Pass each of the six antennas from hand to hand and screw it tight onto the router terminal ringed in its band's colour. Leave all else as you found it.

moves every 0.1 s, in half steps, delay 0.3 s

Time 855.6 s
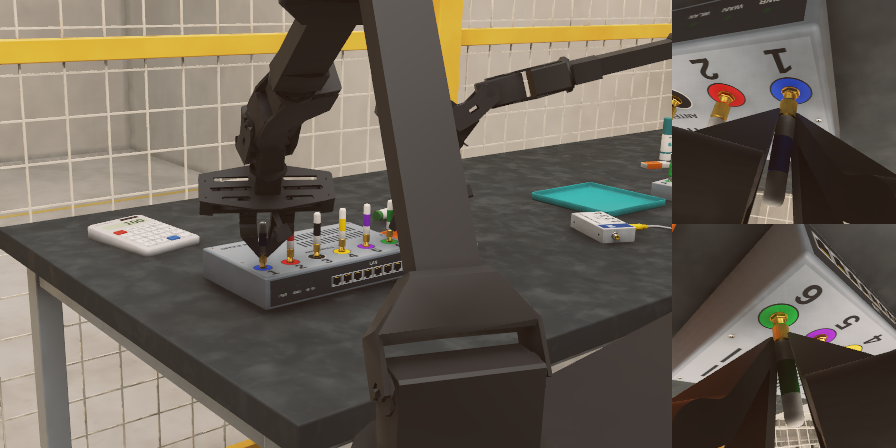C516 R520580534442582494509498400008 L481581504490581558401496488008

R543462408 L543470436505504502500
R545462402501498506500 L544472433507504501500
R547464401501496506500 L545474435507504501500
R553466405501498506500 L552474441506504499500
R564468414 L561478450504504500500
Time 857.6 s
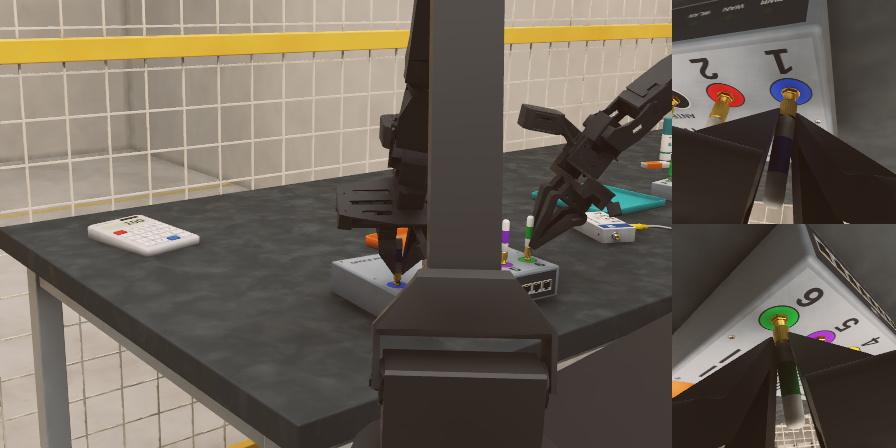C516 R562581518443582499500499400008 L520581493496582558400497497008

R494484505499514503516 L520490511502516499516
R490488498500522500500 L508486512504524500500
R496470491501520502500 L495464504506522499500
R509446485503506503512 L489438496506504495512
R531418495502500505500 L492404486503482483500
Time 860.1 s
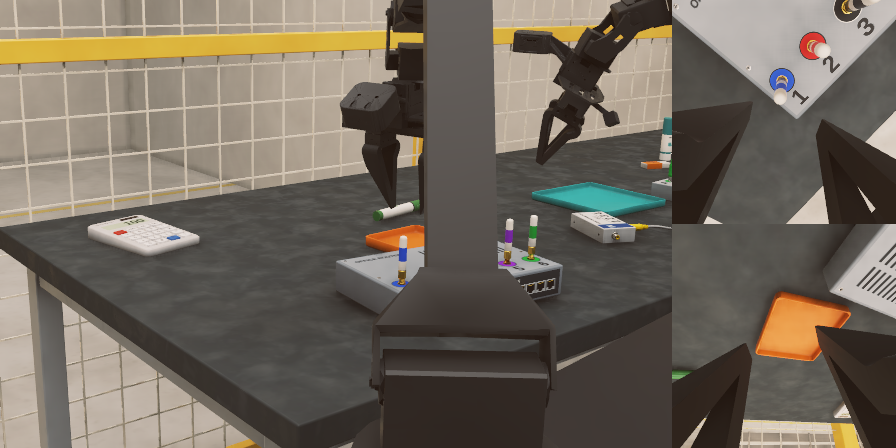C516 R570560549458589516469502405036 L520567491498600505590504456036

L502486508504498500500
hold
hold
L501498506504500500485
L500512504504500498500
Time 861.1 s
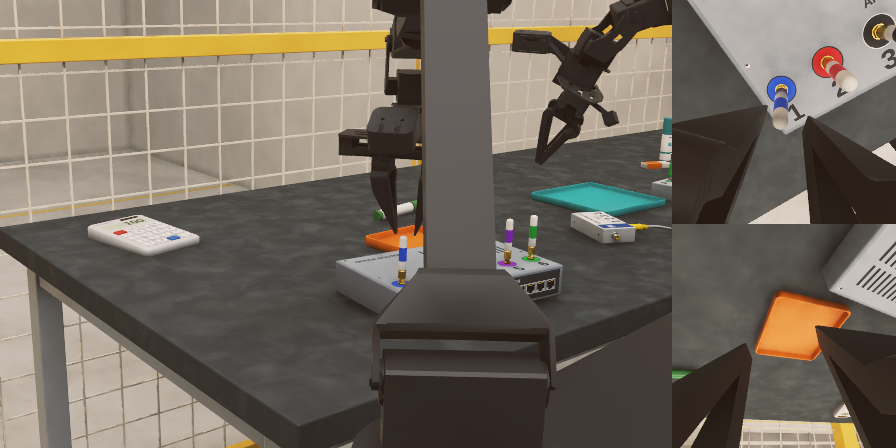C516 R570560549458589516469502405036 L521574492498600502595502469021

hold
hold
L497494503
L497492503502508499479
L496492502500548500500
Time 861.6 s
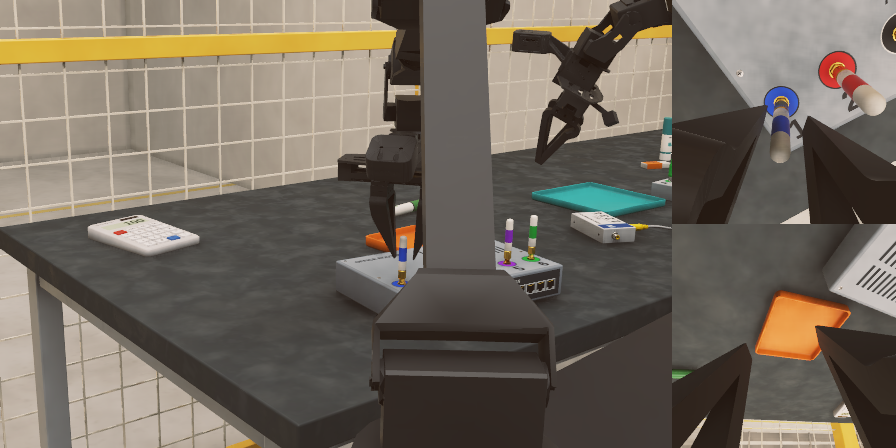C516 R570560549458589516469502405036 L521579492498600502595502469021

L496492500498596501500
L496492500499630503500
L496492500499642503500
L496492500499646503500
L496490500499646503500
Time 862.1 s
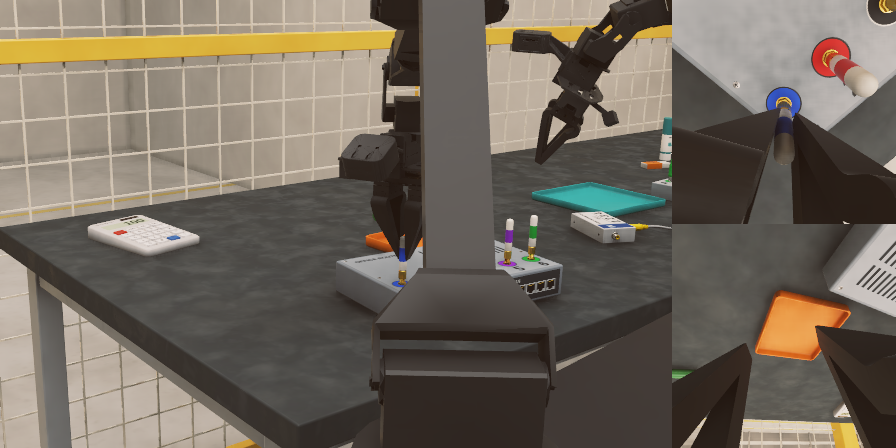C516 R570560549458589516469502405036 L520579492499600502564502423008

L496490500499646503500
L496490500499646503500
L496490500499646503500
L496490500499646503500
R492484502 L496490500499646503500
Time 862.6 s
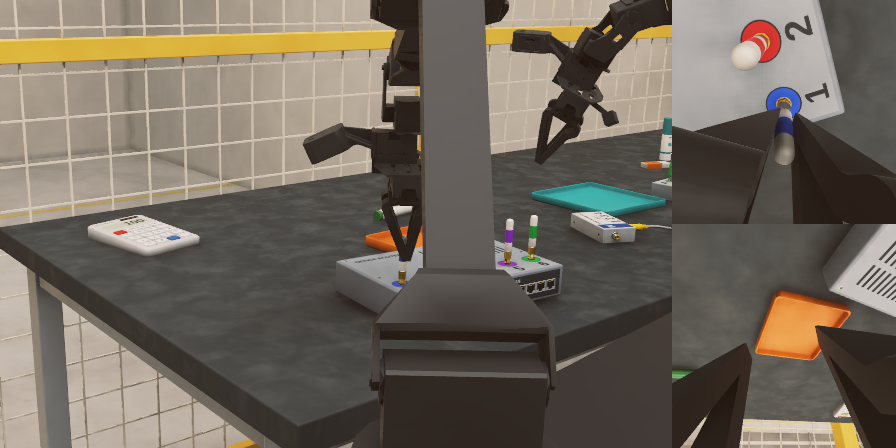C516 R570560549458589516469502405036 L520579492499600502460501408008

L496490500499646503500
L496490500499646503500
L496490500499646503500
L496490500499646503500
L496490500499648503500
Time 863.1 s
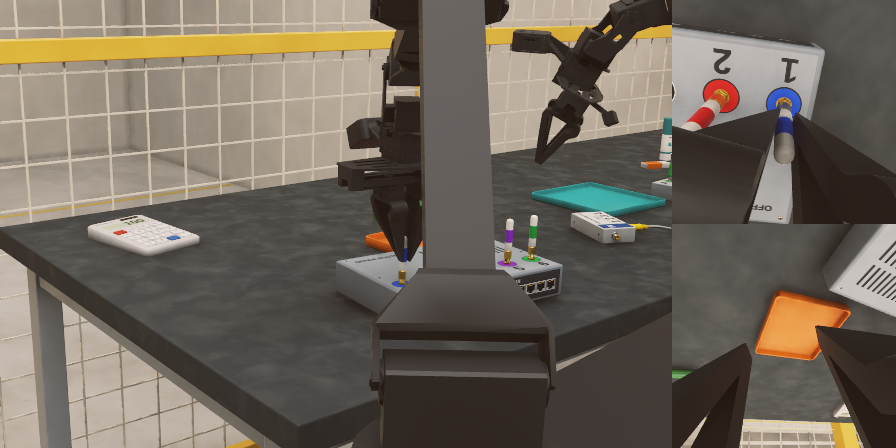C516 R570560549458589516469502405036 L520579492499600502400499495008

L496490500499646503500
L496490500499646503500
L496490500499646503500
L496490500499646503500
L496490500499646503500
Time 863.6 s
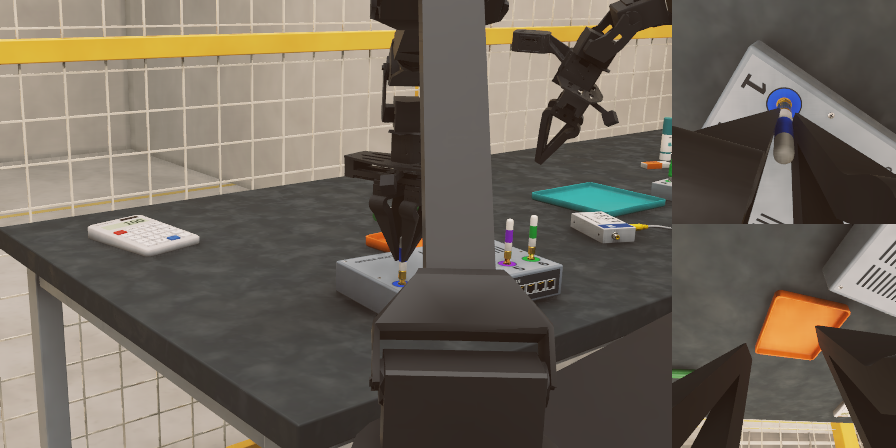C516 R570560549458589516469502405036 L520579492499600502451498587008

L496490500499646503500
L496490502499646503500
L496490502499630503511
L496490502500548500500
L496490502502452499500
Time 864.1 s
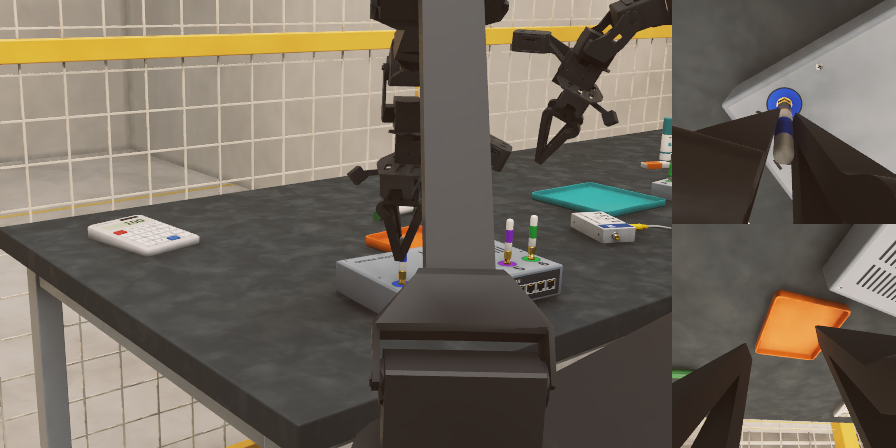C516 R569560549458589516469502405036 L520579492499600501556500583008

L497488503504382498500
R492484502 L497488503504358498500
L497488503504354498500
L498488505504352498500
L498488505505352498500
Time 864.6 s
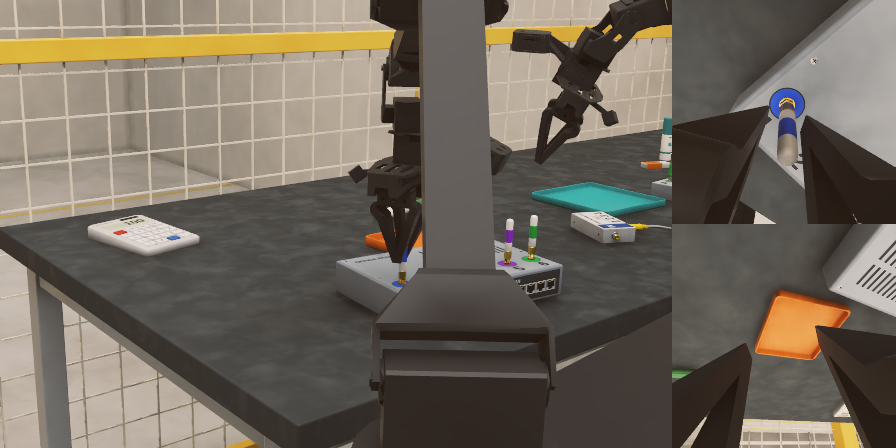C516 R569560549458589516469502405036 L520579491499600500513500599019

L496488506505352498500
L496486506505354498500
L496486506505352498500
L498486505506352499500
L498486505506352499500
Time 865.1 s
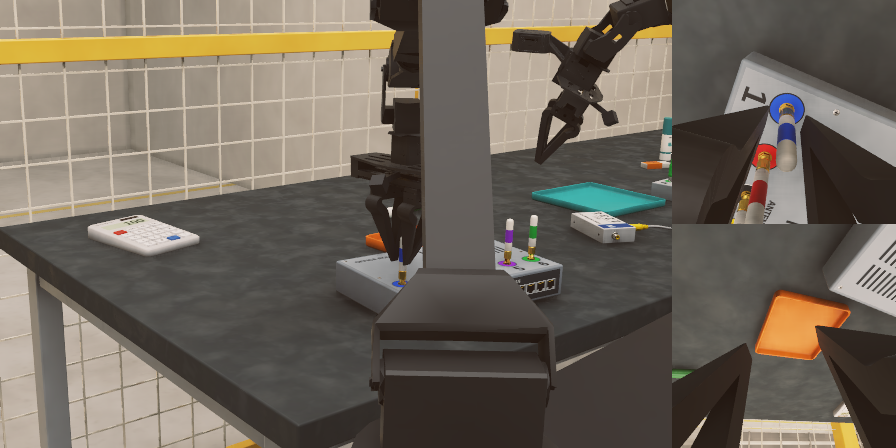C516 R569560549458589516469502405036 L520579491499600500417499556019

L499486507506354499500
L501486506505354498500
L501486506505354498500
L501486506505352498500
L499486507506352499500
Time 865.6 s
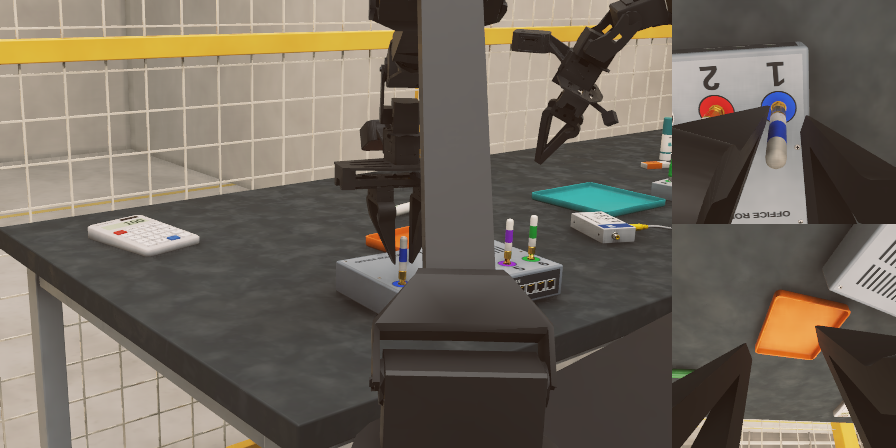C516 R569560549458589516469502405036 L520579491499600500413499450019

L499486507506352499500
L498486505506354499500
L499486507506354499500
L501486506506354499500
L501486506506352499500
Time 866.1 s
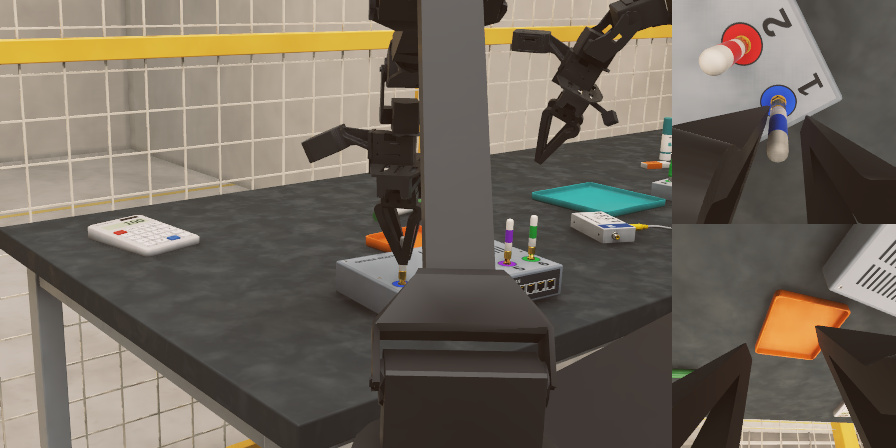C516 R569560549458589516469502405036 L520579491499600500495500400019

L501486506506352499500
L501486506506362499500
L501486506506404499500
hold
L502486505504484500500
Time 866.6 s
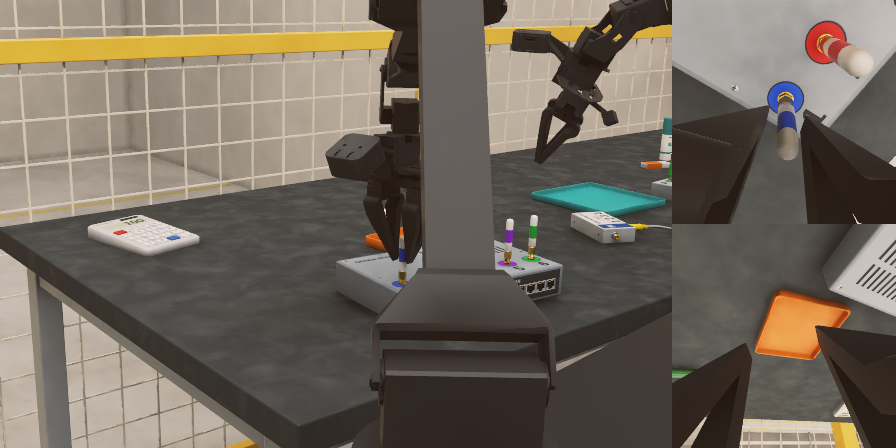C516 R569560549458589516469502405036 L520579491498600500587501450019

hold
L502486505
L502486505504504500481
L503486507504526500500
L501486511504550500500
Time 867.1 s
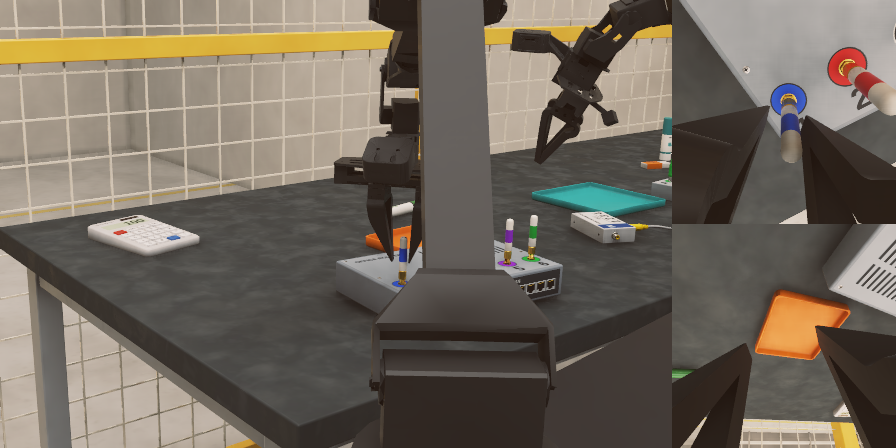C516 R569560549458589516469502405036 L519579491498600500596502470016

L503486512504568500500
L503486512506578499500
L504486514505600502500
L505486511505622502500
L505486511505640502500
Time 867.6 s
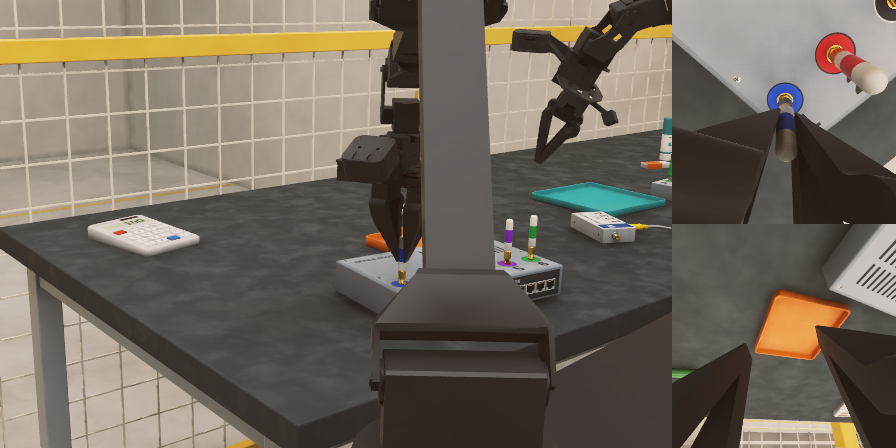C516 R569560549458589516469502405036 L520579491498600500580502440008

L507486510503646503500
L506486508503648501500
L508486507503648501500
L508486507503648501500
L509486505502648504500
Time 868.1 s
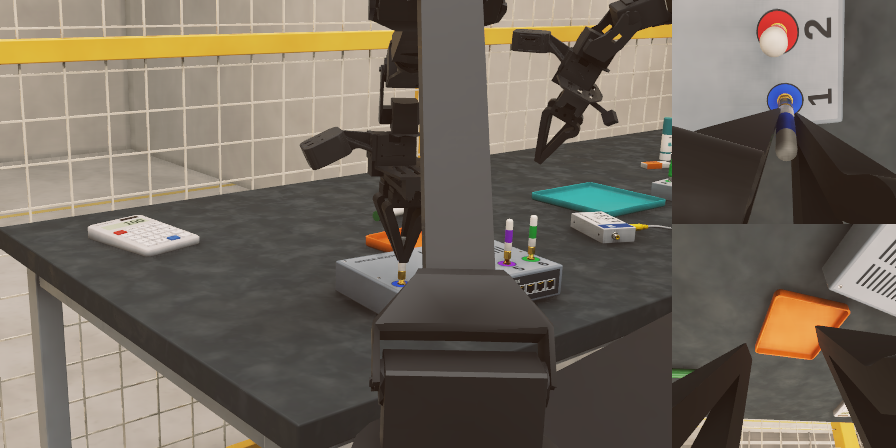C516 R569560549458589516469502405036 L519579492498600502492501400008

L509486505502648504500
L506484504502648504500
L506484504500648504500
L505484502500648504500
L503484503500648504500
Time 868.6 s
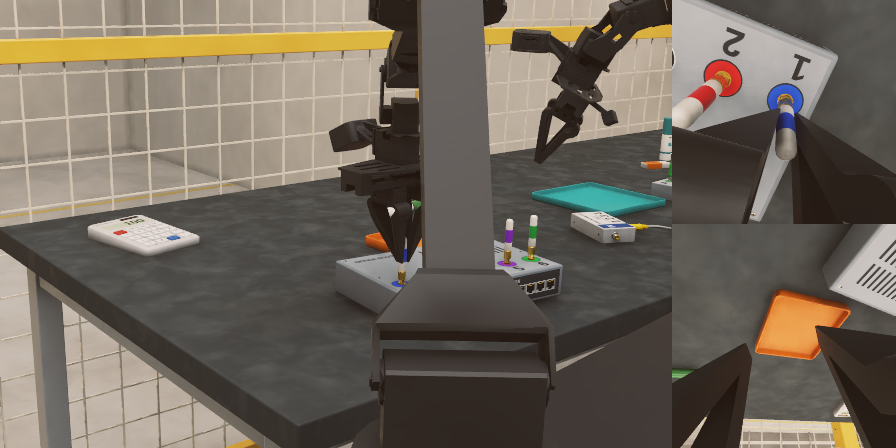C516 R569560549458589516469502405036 L520579492499600503404499473008

L502484504500648504500
L501484502500648504500
L499484503500646504500
L497484503502646504500
L495484504502646504500
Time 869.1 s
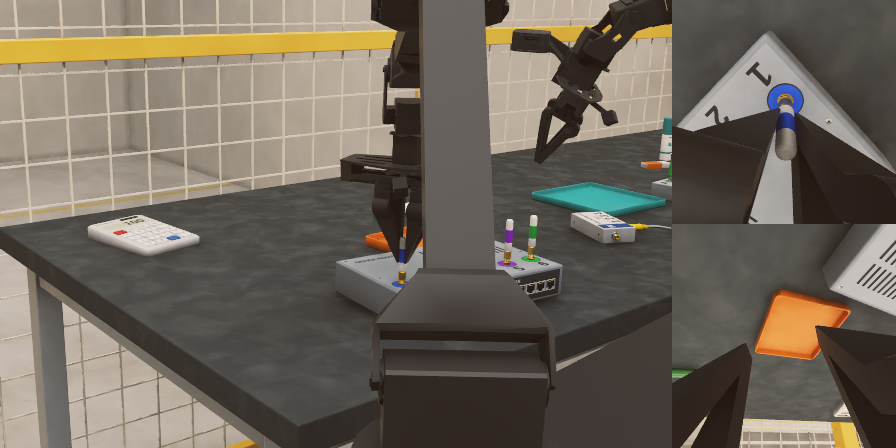C516 R569560549458589516469502405036 L521579492499600502433498575008

L496484506502646504500
L494484507502646504500
L495484509503646503500
L493484510503630503511
L496484511505548502500
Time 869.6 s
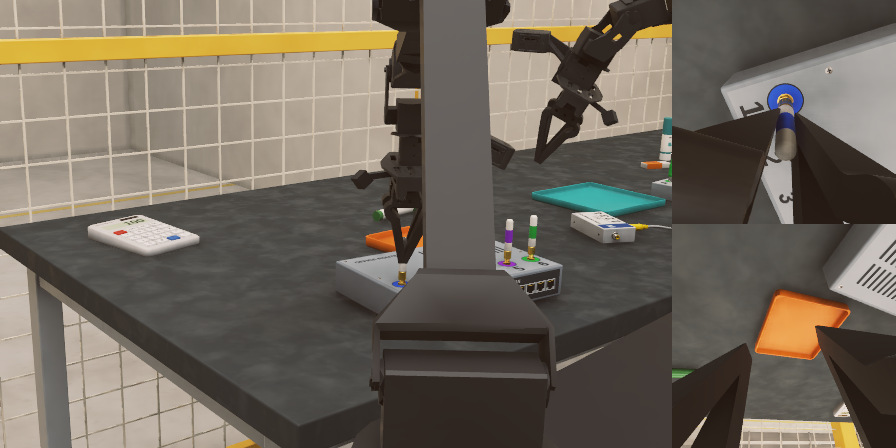C516 R569560549458589516469502405036 L521580491499600501537500593008

L496486511506454499500
L498486510507384497500
L498484510507358497500
L498484510507352497500
L497484508507352497500
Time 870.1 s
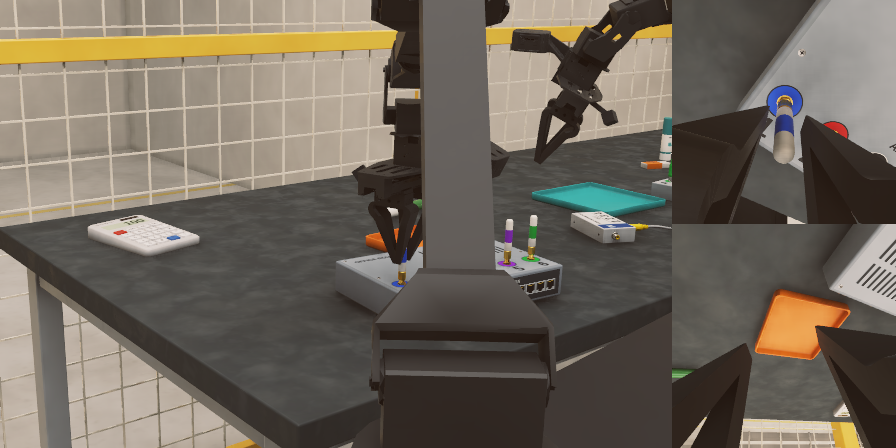C516 R569560549458589516469502405036 L521580491498600501545500589019

L499484507507354497500
L499484507507354497500
L499484507506352495500
L499484507506352495500
L499484507506352495500
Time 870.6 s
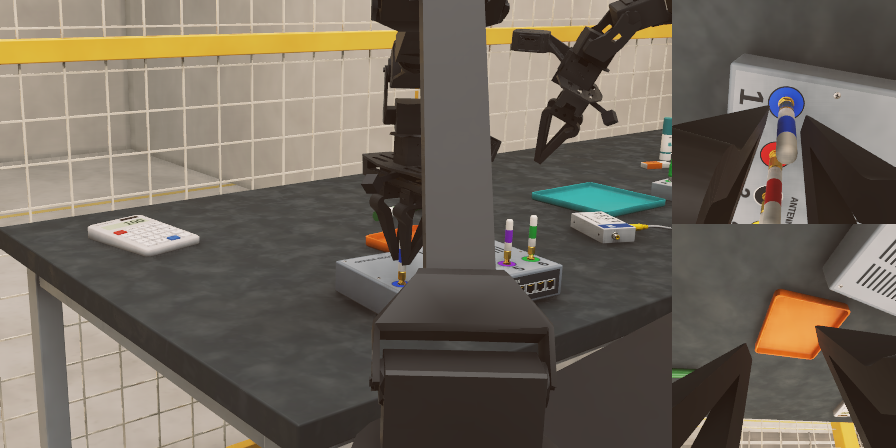C516 R569560549458589516469502405036 L521580492499600501432498573019

L497484508507352497500
L497484508507352497500
L497484508507352497500
L498484505506354495500
L498484505506354495500
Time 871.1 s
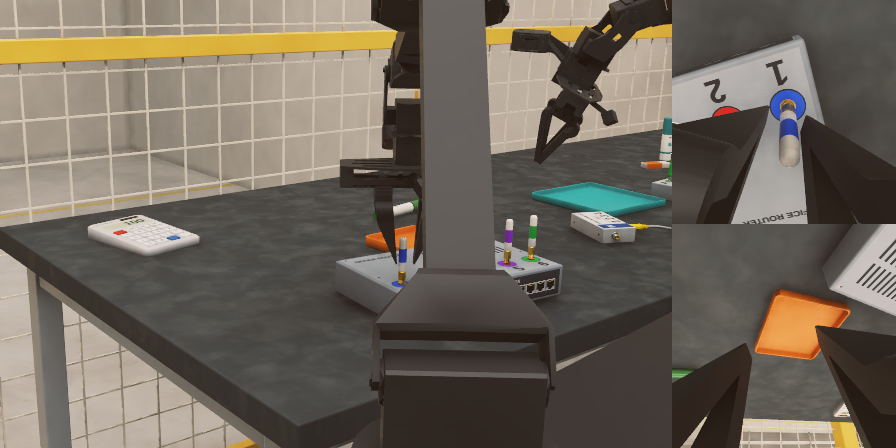C516 R569560549458589516469502405036 L521580492499600502404499471019

L498484505505354496500
L498484505505352496500
L498484505505352496500
L496484506505352498500
L496484506505352498500
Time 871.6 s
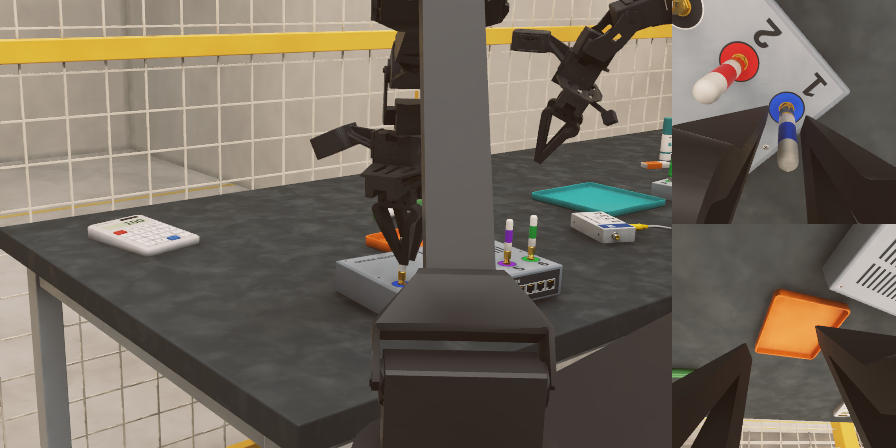C516 R569560549458589516469502405036 L521580492499600502483501401019

L496484506505360498500
L499484507505402498500
hold
hold
L499484507504496500500
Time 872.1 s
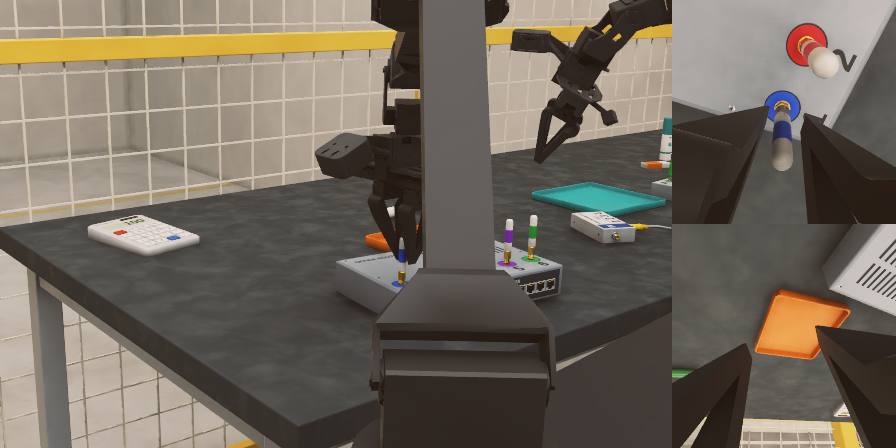C516 R569560549458589516469502405036 L520580492499600501568502427019

hold
hold
L499484507505450498500
L499484507505408498500
L499484507505412498500
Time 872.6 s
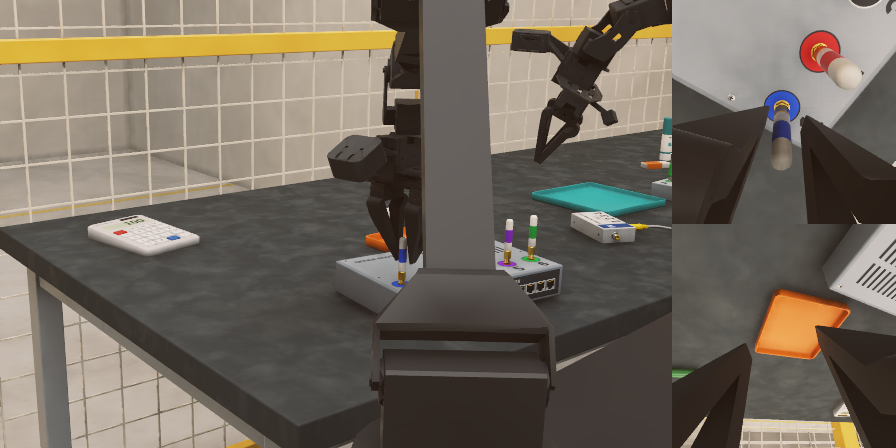C516 R569560549458589516469502405036 L520580492499600501573502432019

hold
L499484507504484500500
hold
L499484507504498500500
L499484507504508500481
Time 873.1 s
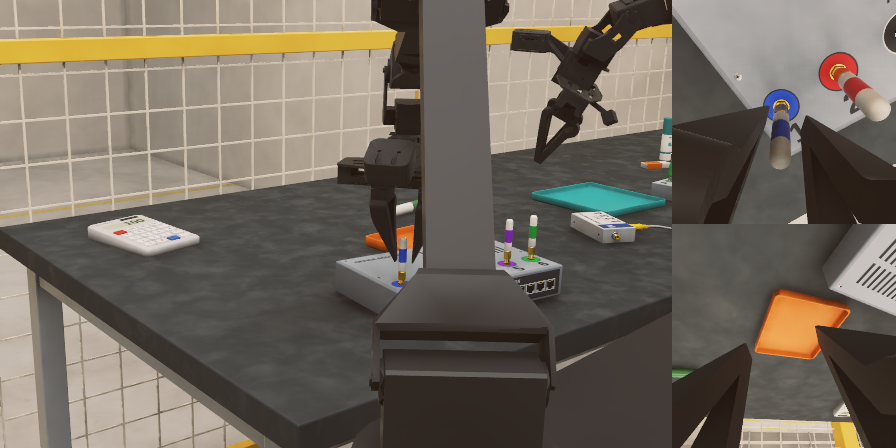C516 R569560549458589516469502405036 L520580492499600501595502469019

L497484503503550501500
L498484501501596502500
L496484502499632503500
L496484502499644503500
L496484502499646503500
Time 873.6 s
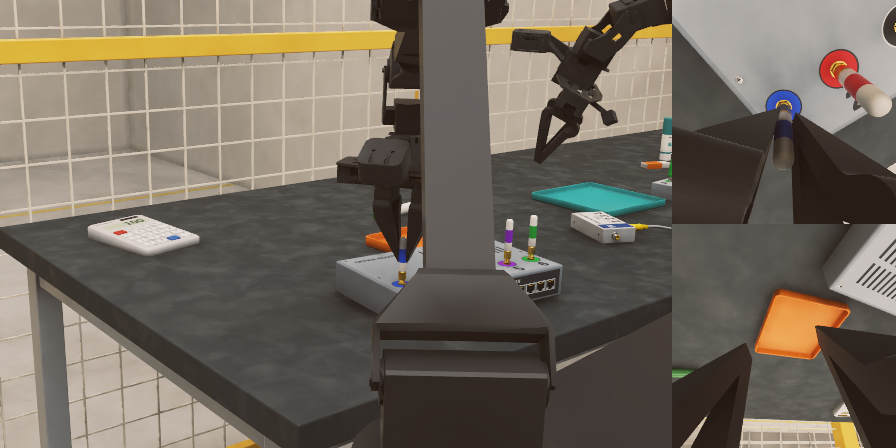C516 R569560549458589516469502405036 L520580492498600501579502439008

L496484502501646502500
L495484502501646502500
L495484502501646502500
L495484502501644502500
L495484502501644502500
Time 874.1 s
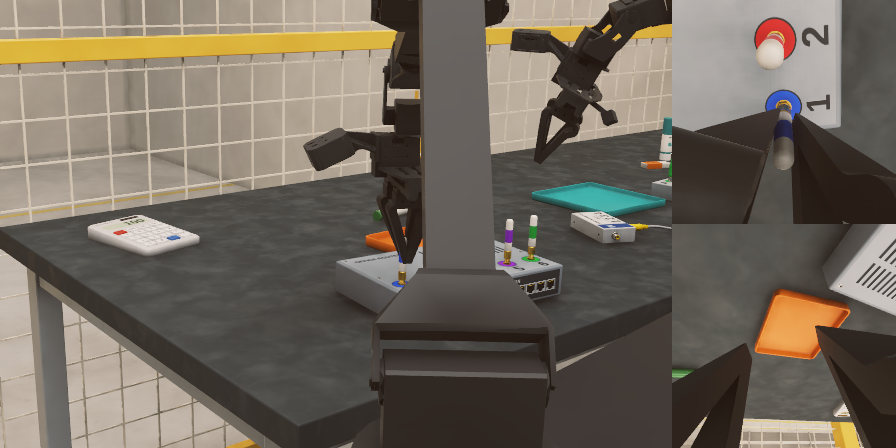C516 R569560549458589516469502405036 L520580492498600501480501402008

L495484502501646502500
L495484504501646502500
L495484504501646502500
L497484503501646502500
L497484503501646502500
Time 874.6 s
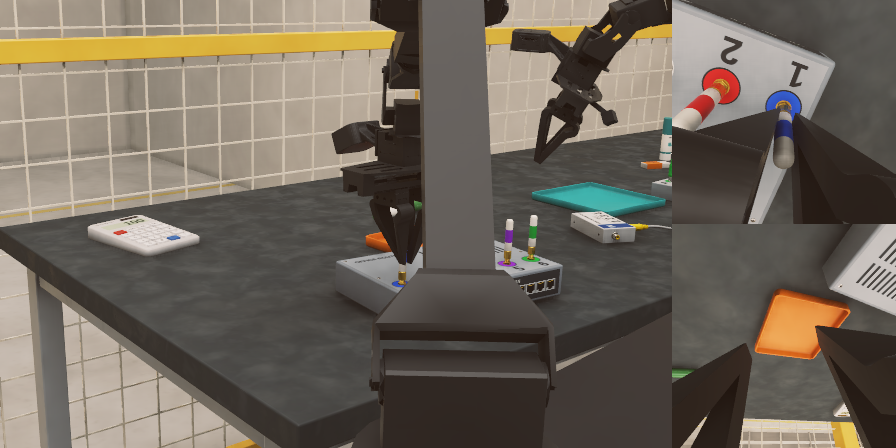C516 R569560549458589516469502405036 L520580491499600501407499463008

L498484505501646502500
L498484505501646502500
L497484503501646502500
L499484503501646502500
L499484503501646502500
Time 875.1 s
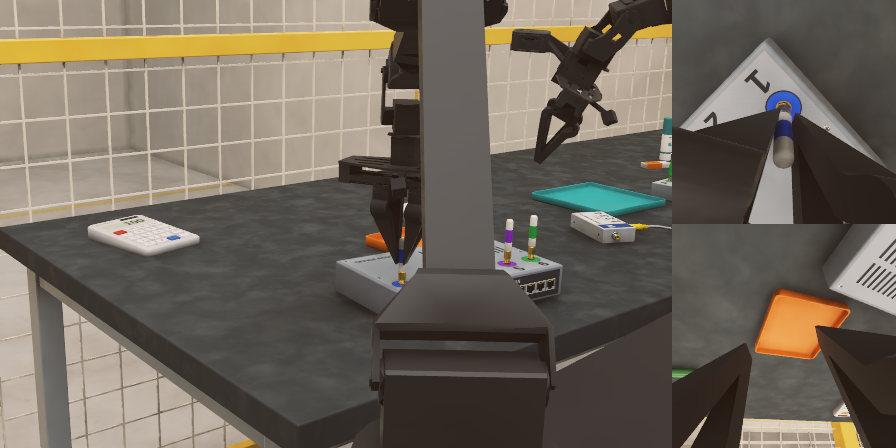C516 R569560549458589516469502405036 L520580491499600501433499574008

L499484503501648502500
L499484503501648502500
L499484503501648502500
L499484503501630502511
L497484503503546501500
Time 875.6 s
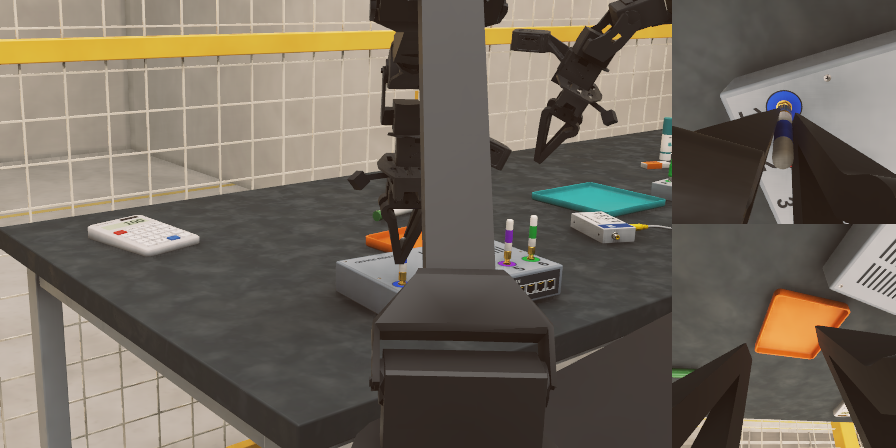C516 R569560549458589516469502405036 L520580491499600501537500593008

L497484503504452498500
L498484505505384498500
L498482505505358498500
L497482503505354498500
L497482503505352498500
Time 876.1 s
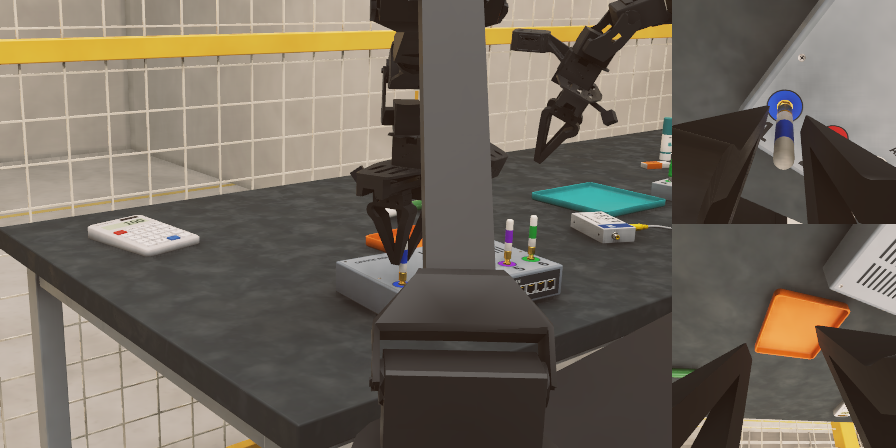C516 R569560549458589516469502405036 L520580491499600501534500594019

L498484505505352498500
L498484505505352498500
L498484505505352498500
L498482505505352498500
L498482505505352498500
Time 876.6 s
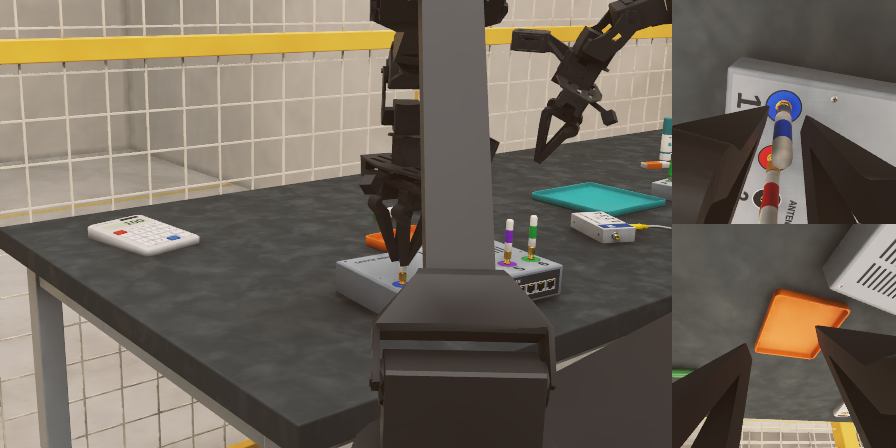C516 R569560549458589516469502405036 L520580491499600501431499573019

L498482505505352498500
L498484505505354498500
L497484508505354498500
L497484508505352498500
L497484508505352498500
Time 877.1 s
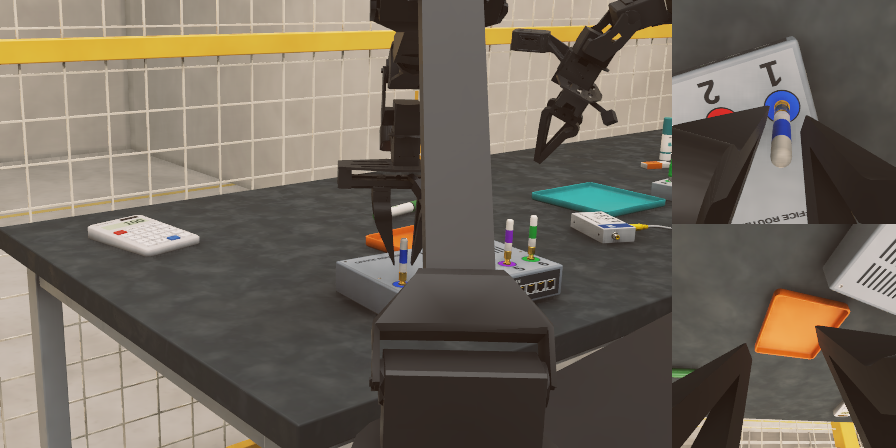C516 R569560549458589516469502405036 L520580491499600500402499482019

L497484508505352498500
L499484507506352499500
L499484507506352499500
L499482507506352499500
L499482507508354498500
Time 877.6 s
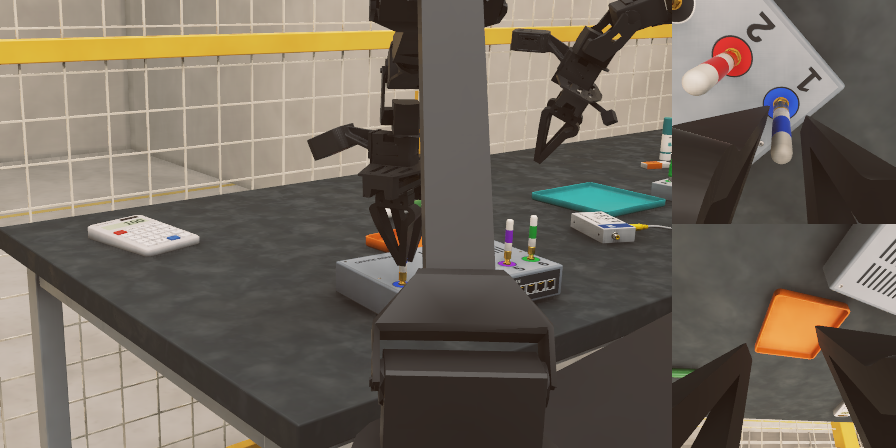C516 R569560549458589516469502405036 L520580491499600500484500401019

L499484507508354498500
L499484507508354498500
L500482504505362498500
L500482504505402498500
hold
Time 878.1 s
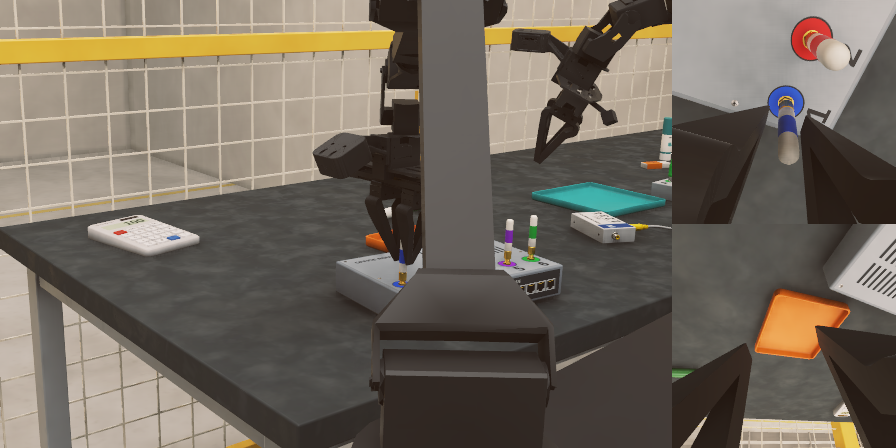C516 R569560549458589516469502405036 L520580491498600501574502433019

hold
L500482504504496500500
hold
hold
L500482504504524500481
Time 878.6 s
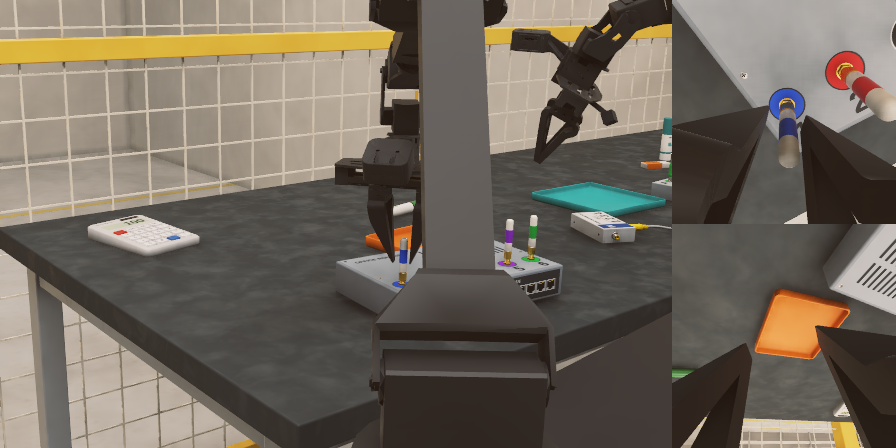C516 R569560549458589516469502405036 L520580491499600500595502469019

L500482504503550501500
L500482504503570501500
L500484504503578501500
L500482504503598501500
L500482504503622501500
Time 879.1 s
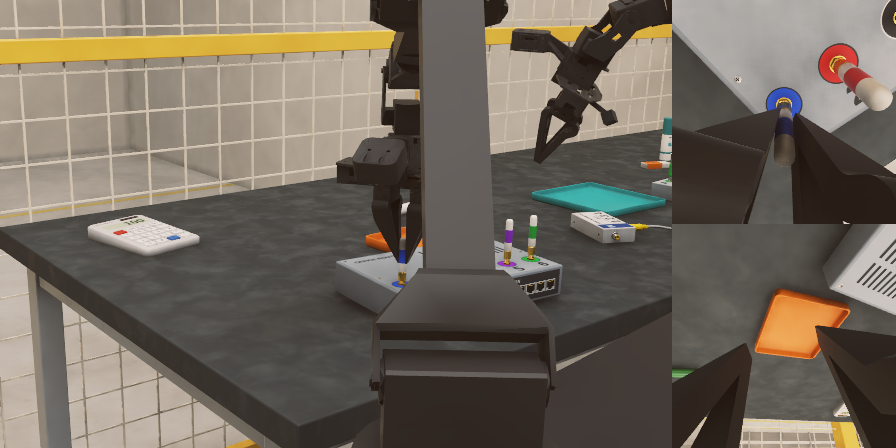C516 R569560549458589516469502405036 L520580491499600500586501449008

L500482504501640502500
L500482504501644502500
L500482504501646502500
L500482504501646502500
L500482504501648502500
